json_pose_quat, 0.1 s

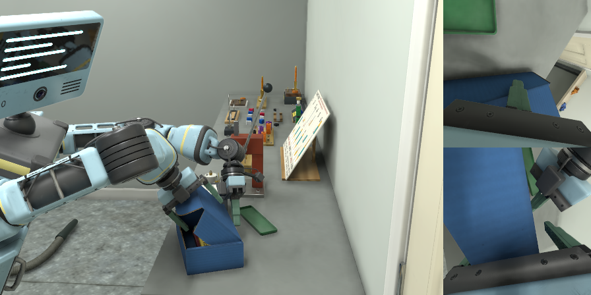R 541 -19 124, 59 1 -80, 80 0 59, 110. L 642 2 72, -7 -58 -81, 0 -81 58, 0. Base. Camera 391 -1127 687, 18 93 -32, 98 -19 -2
{"right": {"position": [0.541, -0.019, 0.124], "rotation": [0.219, 0.670, 0.674, 0.223], "gripper": 0.110}, "left": {"position": [0.642, 0.002, 0.072], "rotation": [0.307, 0.951, -0.012, -0.033], "gripper": 0.000}, "base": [0.000, 0.000, 0.000]}

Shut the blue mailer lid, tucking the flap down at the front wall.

{"right": {"position": [0.566, -0.019, 0.125], "rotation": [0.271, 0.654, 0.650, 0.275]}, "left": {"position": [0.640, 0.001, 0.072], "rotation": [0.307, 0.951, -0.015, -0.039]}}
